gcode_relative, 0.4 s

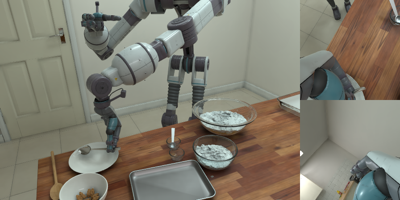R 632 -165 512, 27 96 7, 96 -27 10, 119, tips 21 -14 152, 30 130 154, 6 130 155. L 903 -29 61, 63 22 -75, 73 16 66, 0, tips 19 -48 153, 25 -64 154, 7 -66 154. Camera 1559 468 642, -81 -39 -43, -41 91 -6

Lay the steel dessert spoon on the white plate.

T1 G91 G1 X0.0 Y0.1 Z0.0
T2 G91 G1 X0.8 Y-1.6 Z-11.4
